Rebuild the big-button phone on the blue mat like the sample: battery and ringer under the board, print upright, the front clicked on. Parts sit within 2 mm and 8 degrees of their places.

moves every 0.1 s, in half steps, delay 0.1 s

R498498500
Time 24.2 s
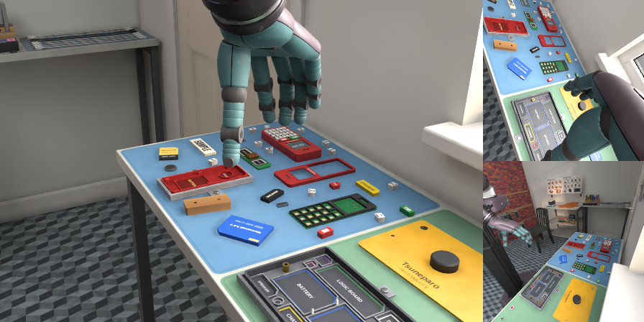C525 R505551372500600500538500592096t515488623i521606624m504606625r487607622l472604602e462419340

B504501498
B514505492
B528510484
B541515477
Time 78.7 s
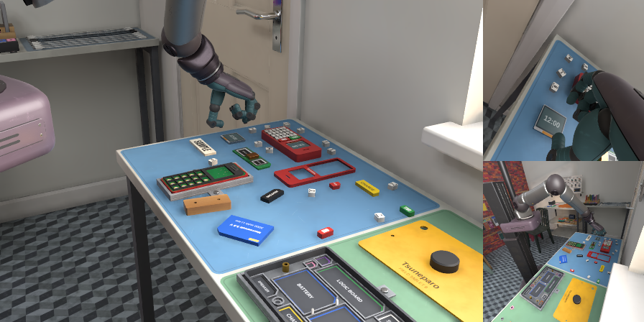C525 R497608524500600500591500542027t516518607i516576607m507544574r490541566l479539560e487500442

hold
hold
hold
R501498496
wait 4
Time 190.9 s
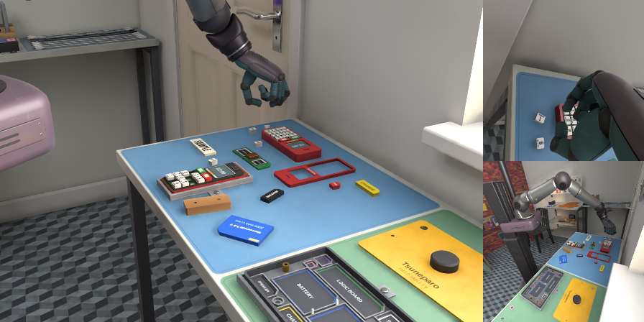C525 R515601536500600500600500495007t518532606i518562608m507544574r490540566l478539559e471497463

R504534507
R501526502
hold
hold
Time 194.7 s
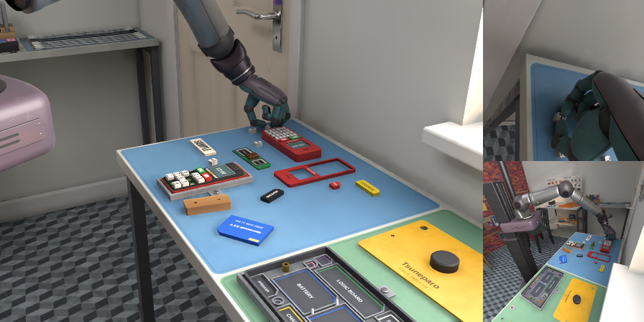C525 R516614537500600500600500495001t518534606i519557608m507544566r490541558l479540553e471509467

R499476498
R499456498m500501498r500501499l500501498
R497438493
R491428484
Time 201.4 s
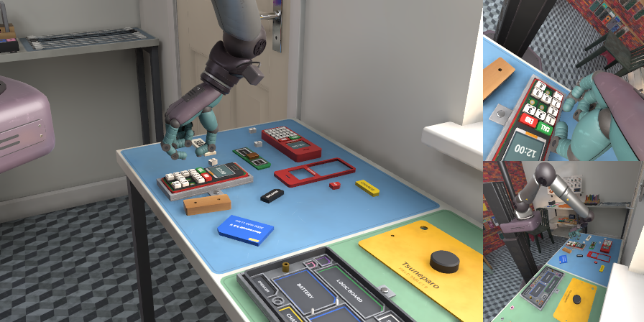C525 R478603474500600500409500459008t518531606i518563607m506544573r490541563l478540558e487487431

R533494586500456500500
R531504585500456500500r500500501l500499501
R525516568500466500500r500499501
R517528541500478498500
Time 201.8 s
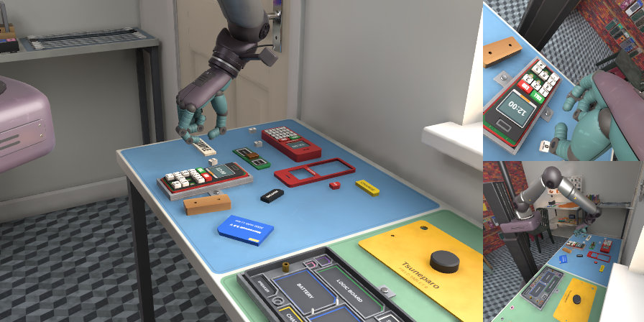C525 R484601487500600500419500441009t518530606i518564608m506544574r490541565l478539559e485493442

R510534519l501500500
R504530507
R500520502
hold
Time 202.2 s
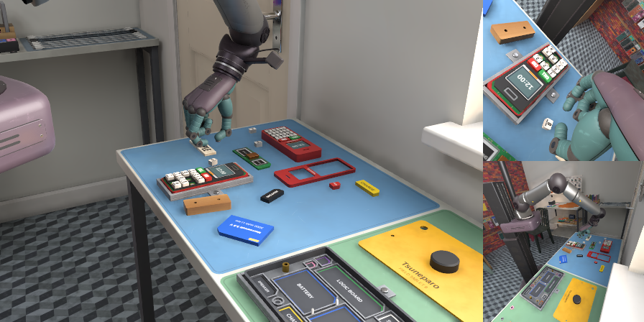C525 R486605492500600500425500433009t518530606i518564608m506544574r490540566l479539560e484499448

R499504498
hold
hold
hold
R499508498
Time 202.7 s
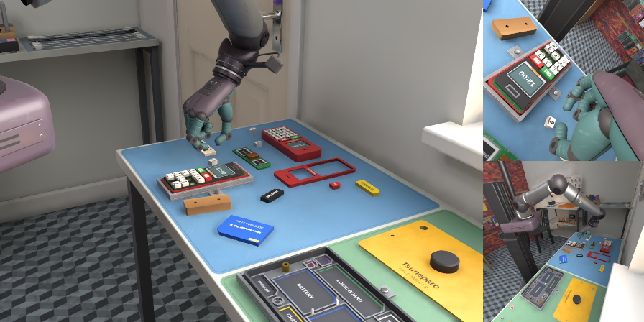C525 R486607492500600500425500433009t518530606i518564608m506544574r490540566l479539560e484500448

R499520498
R499530498
R500532498
R500528498
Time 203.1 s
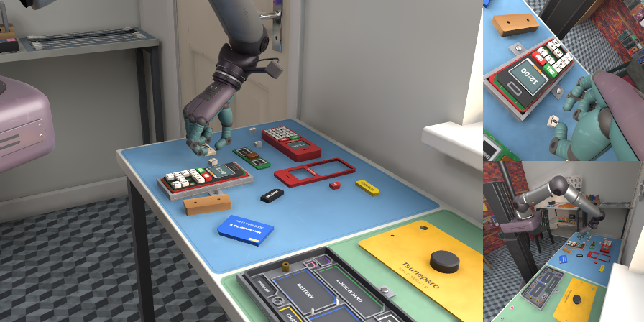C525 R486610492500600500426500433009t518530606i518564608m506544574r490540566l479539560e484502449

R500522498
R499516498
R499510498
hold
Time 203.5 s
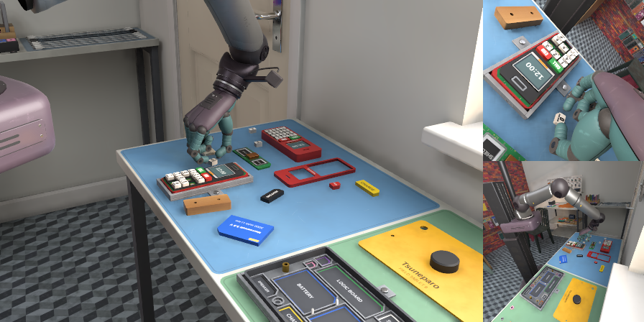C525 R486614492500600500426500433009t518530606i518564608m506544574r490540566l479539560e485505450

hold
Rt500505500i500495500
hold
Ri501495500
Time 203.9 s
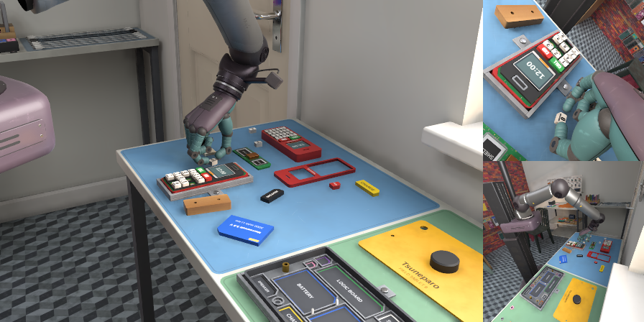C525 R486614492500600500426500433005t518532606i518562608m506544574r490540566l479539560e485505450

Ri501495500
Rt500498500i500498499
Rt500501498i500497497m500500498r500501498l500501498
Rt500503497i500497497m500500497r500500497l501500497
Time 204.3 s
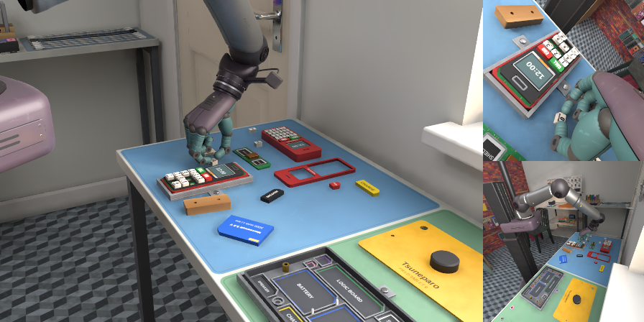C525 R486614492500600500425500433004t518532607i518558608m506544574r490540566l479539560e485505450

Rt501505497i501496498m500500497r500500497l501500497
Rm500500497r500500497l501500497
Rt500504498m500500497r500500497
Rm500500497r500500497l500500498
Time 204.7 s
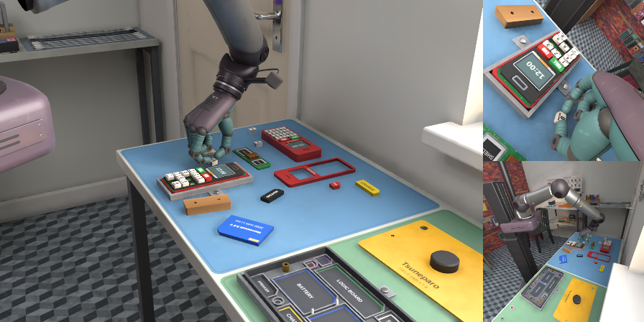C525 R486614492500600500425500433003t518534606i519559608m506544570r490540562l479539556e485505450

Rm500500497r500501497l500500498
hold
R500496500m500500497r500501497l500501498
R500492500
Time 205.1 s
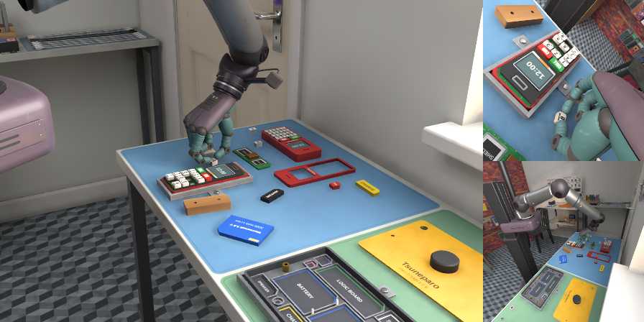C525 R486614492500600500425500433003t518533606i519559608m506544566r490541558l479539553e485505450

R498476500m500500497r500501498
R499456498m500501498l500501499
R496438493500508500500
R493430486500522500500r499501499l500501499
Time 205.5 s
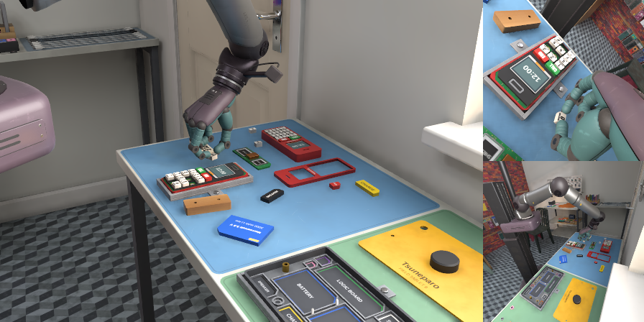C525 R486610492500600500425500433003t518534606i519559608m506544563r490542556l478541552e484503449

R487438474500546500500
R482456461500572502500
R476474451500594502500
R474488445500606502500
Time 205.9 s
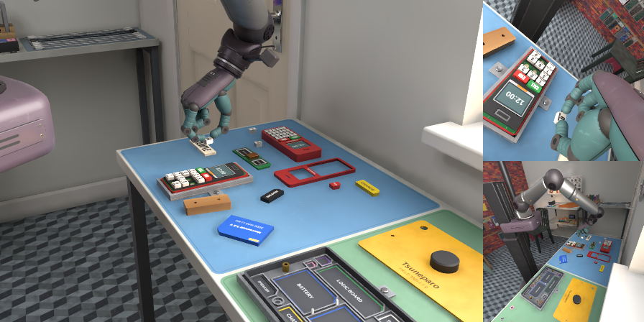C525 R484601488501600500411500455004t518534606i519559608m506545563r490542556l478542551e485494442

R470494442500612500500
R469498439502614500500
R469498439502616500500
R469498437502616500500
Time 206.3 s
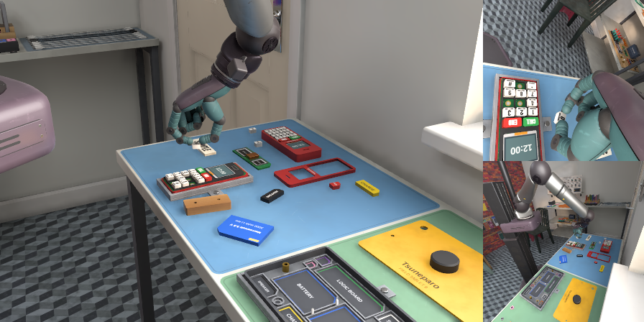C525 R480600479501600500401501515004t518534606i519559608m506545563r489542556l478542551e488485425

R471498440500614502500e485448390
R471498440500614500500e480456391
R472504444500606500500e483474395
R477512449500592500500e493494400
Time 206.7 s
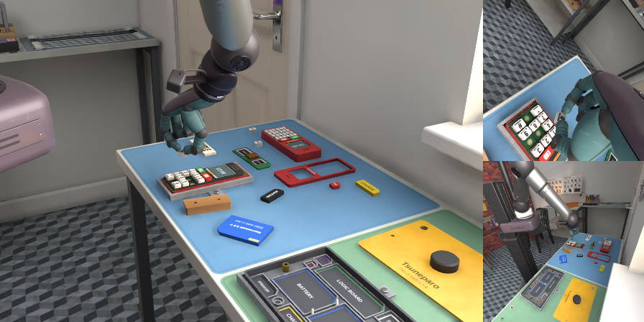C525 R475600470500600500430500571004t518534606i519559608m506545563r489542556l478542551e485477407

R482524461500568500500e506520421
R489536477500542500500e519538447
R493540488e523544472
R497534495e519538488
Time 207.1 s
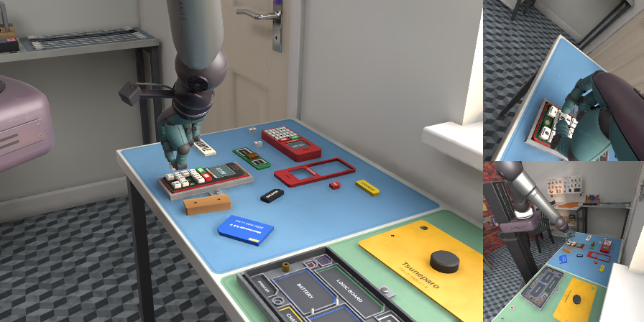C525 R472604464500600500461500592004t518534606i519559608m506545563r489542556l478542551e485478393

R499522498500502498500e511524496
Re506512499
R498504500
hold
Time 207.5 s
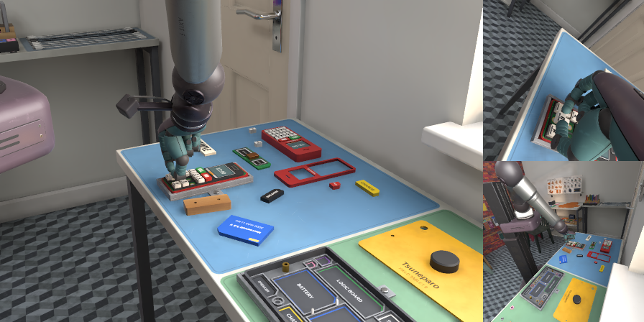C525 R472608464500600500462500593004t518534606i519559608m506545563r489542556l478542551e488483391

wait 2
R498500500500502500500
R498502500
R498506500
R498508500500502500500
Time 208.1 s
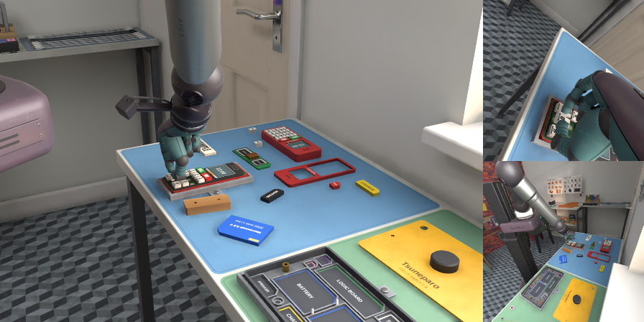C525 R472608464500600500463500593004t518534606i519559608m506545563r489542556l478542551e488483391

R498508500
R498506500
hold
hold
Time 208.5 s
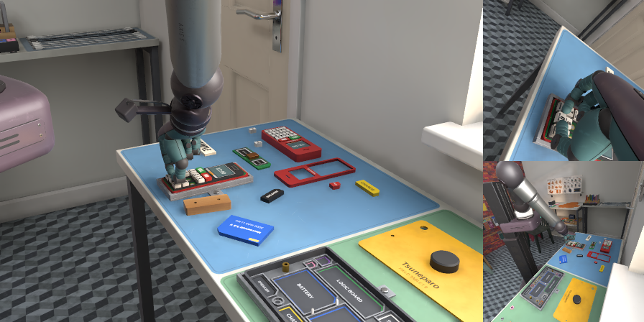C525 R472610464500600500464500593004t518533606i519559608m506545563r489542556l478542551e489485391

hold
Rt500503499i500496499
Rt500501500i500499500
Rt500499500i500501500
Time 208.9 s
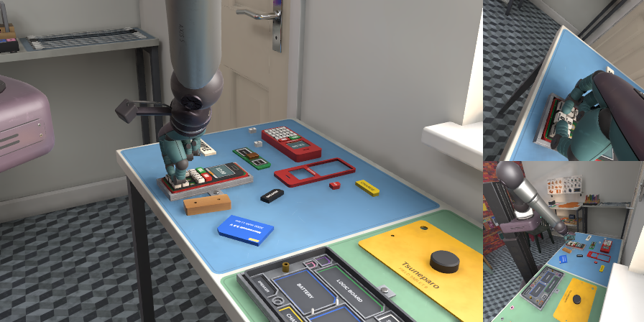C525 R472610464500600500464500593004t518533606i518559608m506545563r489542556l478542551e489485391

Rt500498500i500502500
hold
Ri500502500m500499505r500500503l501499504
Rm500498507r500499503l500499503
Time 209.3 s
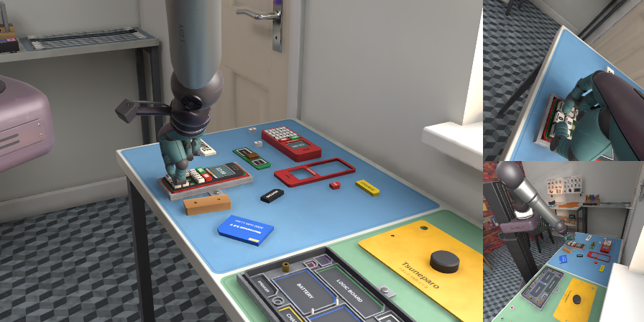C525 R472610464500600500464500593006t518532606i518561608m506545563r489542556l478541551e489485391

R499494498m500499507r500498507l501498506
R498486500m500500506r500499504l500499503
R498468500r500500504l500500503
R499452504502502500500t500499500i499502499m500500503r500500502l501500502
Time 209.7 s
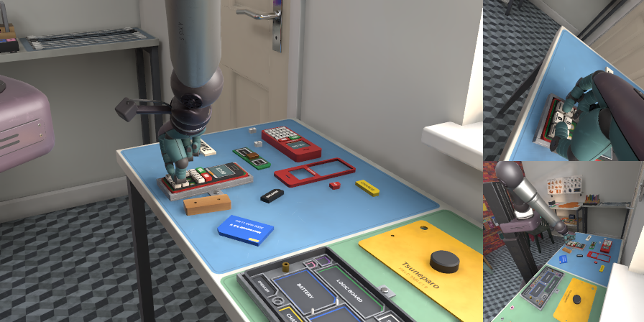C525 R472609464500600500464500593006t518531606i518562608m506543572r490541562l478539557e489484391

R508448520502512500500r500500502l501500502
R519454541500526500500t500499500r500500502
R538470577500548500500l500500501
R553484607500566500500r500499501
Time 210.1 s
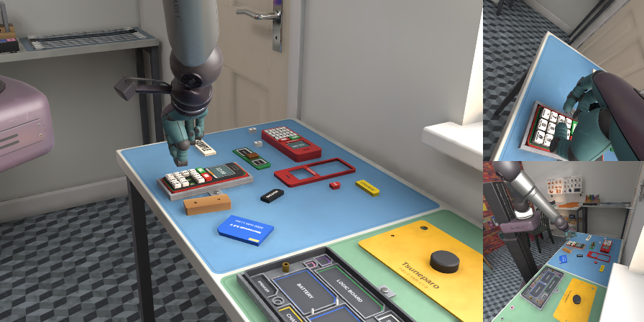C525 R474601468500600500471500596008t518530606i518564607m506543574r490541565l479539559e485478391

R565494628500580500500
R570496640500586500500e519528593
R569498643500590500500e516532608
R569498645500592500500
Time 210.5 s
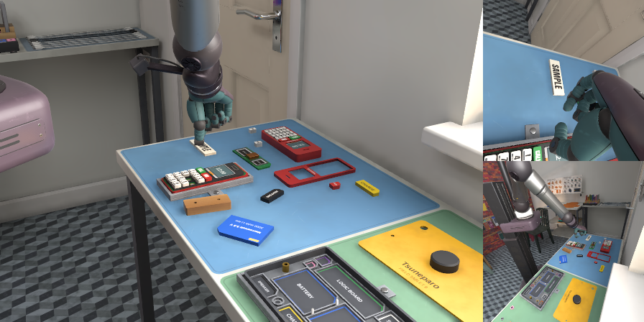C525 R484600488500600500514500599008t518530606i518564607m506543574r490540566l478539559e487479403

R569498643500592498500
R569498643500592498500e489538637
R569498643500590498500e482548638
R568500641500588498500e478560637
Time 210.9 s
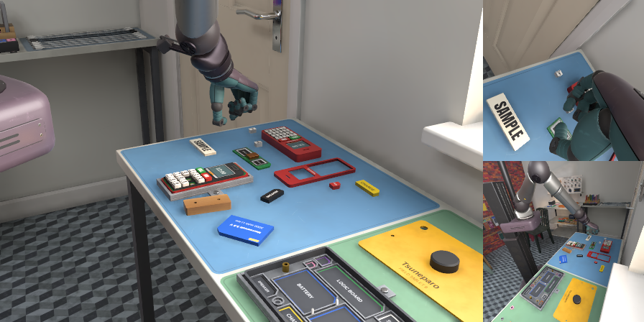C525 R496600511499600500560500580008t518530606i518564607m506543574r490540566l478539559e487483423

R559504625500578498500e475564624
R548510602500566498500e475566609
R530524566500546498500e482560578
R518534537500526498500
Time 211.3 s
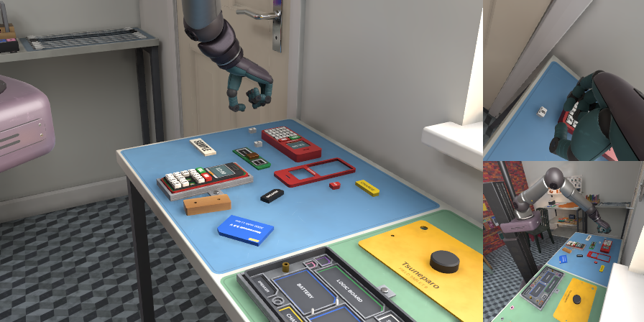C525 R506601531500600500587500548008t518530606i518564607m506543574r490540566l478539559e484493443

R507534514
R503526505500504500500
hold
hold
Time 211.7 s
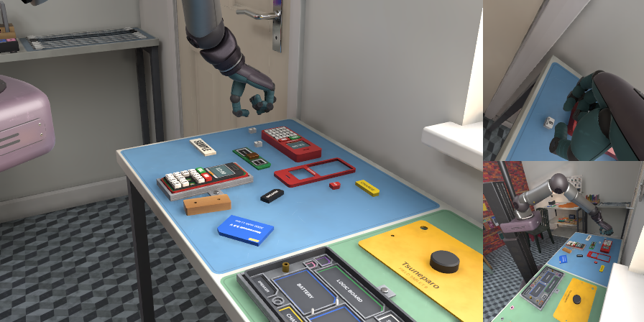C525 R508606534500600500591500541008t518530606i518564607m506543574r490540566l478539559e483499450

hold
hold
R500510498
R500520498
R500530498
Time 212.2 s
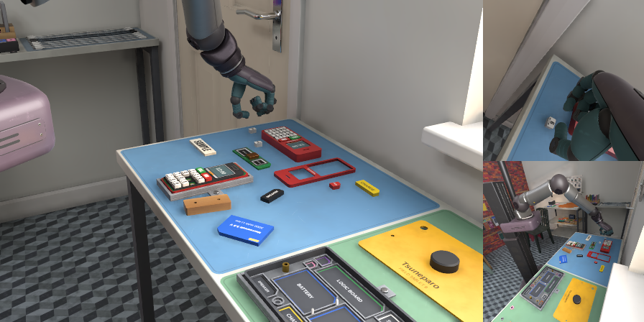C525 R508607534500600500591500541008t518530606i518564607m506543574r490540566l478539559e483500450

R499532498
R498530500
R498522500
R500516498
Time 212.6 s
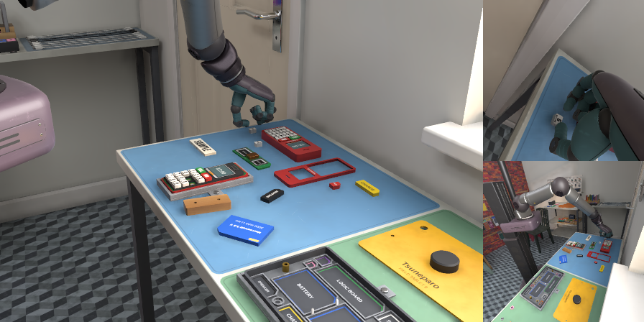C525 R508612534500600500591500541008t518530606i518564607m506543574r490540566l478539559e483504451

R500510498
hold
hold
hold
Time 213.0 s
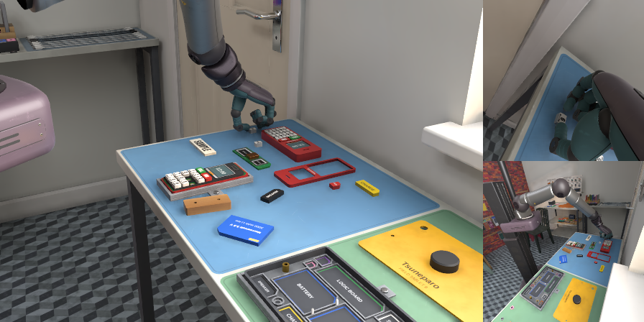C525 R508614534500600500591500541008t518530606i518564607m506543574r490540566l478539559e483505452

R499498498t500505500i501496500
hold
Ri501496500
Ri500496500
Rt500498499i500499499
